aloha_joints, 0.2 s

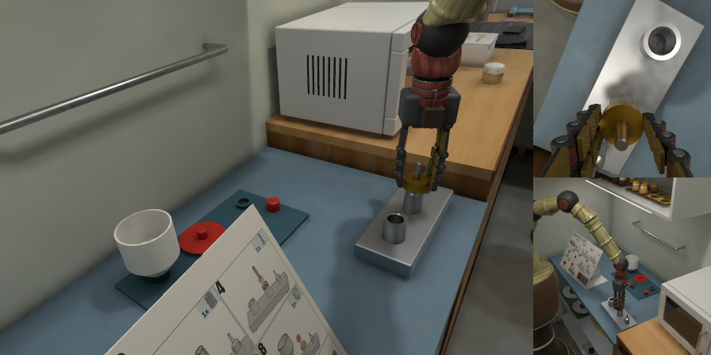R joints 63 27 34 82 0 36 -166, 302 -538 117, 0 0 -100, 98 22 0, 47. Torso joints 254. Base. Camera 339 135 524, 34 -78 -53, -93 -35 -8
[1.103, 0.477, 0.592, 1.435, 0.002, 0.635, -2.897, 0.35, 0.254, 0.000, 0.000, 0.000]

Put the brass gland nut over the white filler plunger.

[1.103, 0.484, 0.594, 1.432, 0.003, 0.627, -2.898, 0.33, 0.254, 0.000, 0.000, 0.000]
